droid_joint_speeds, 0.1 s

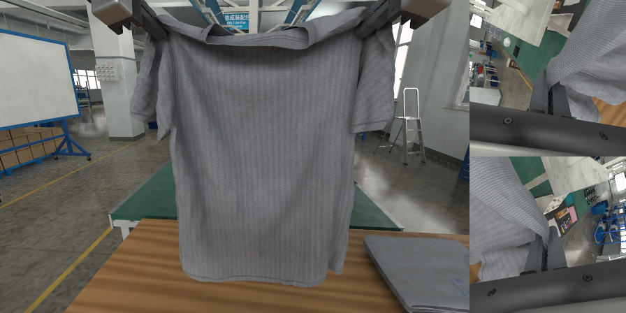R joints 146 34 -112 72 -75 54 -50, 593 -182 668, 88 25 -41, 45 -15 88, 3. L joints 136 38 -93 72 91 -64 -48, 591 191 669, 88 -23 -41, -45 -15 -88, 3. Torso joints 456. Base. Head 5 18. Camera 134 8 573, 95 8 -31, 9 -100 0

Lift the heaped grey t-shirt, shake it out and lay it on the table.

[0.01, -0.22, 0.10, -0.46, 0.13, 0.22, -0.22, 0.98, 0.09, -0.19, 0.03, -0.37, 0.10, -0.13, -0.18, 1.00, -0.014, 0.000, 0.000, 0.00, 0.00, 0.00]
